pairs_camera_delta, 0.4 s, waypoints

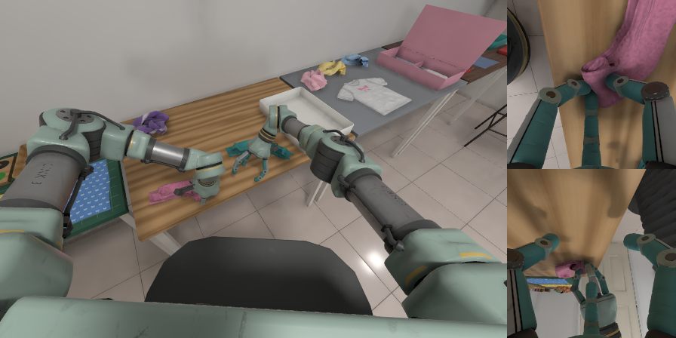R -31 6 742, -48 76 45, 13 56 -81, 89, tips 0 -53 147, 46 26 146, -46 26 147. L -185 97 720, -27 45 85, -81 -58 5, 16, tips 0 29 147, 8 -5 146, -8 -5 146. Base. Head 3 52. Camera 1424, 0 -62 -79

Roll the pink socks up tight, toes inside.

R: position x=+1 y=+0 z=+0 rotation rx=+0.0 ry=+0.0 rz=+0.1 grip=+1 thumb thumb_x=+0 thumb_y=+0 thumb_z=+0 index index_x=+0 index_y=+1 index_z=+0 middle middle_x=+0 middle_y=+1 middle_z=+0 | L: position x=-6 y=-5 z=-1 rotation rx=-3.0 ry=+3.5 rz=-2.7 grip=-5 thumb thumb_x=+0 thumb_y=-8 thumb_z=+0 index index_x=+0 index_y=+0 index_z=+0 middle middle_x=+0 middle_y=+0 middle_z=+0 | base forward=+0 left=+0 turn_left=+0.0
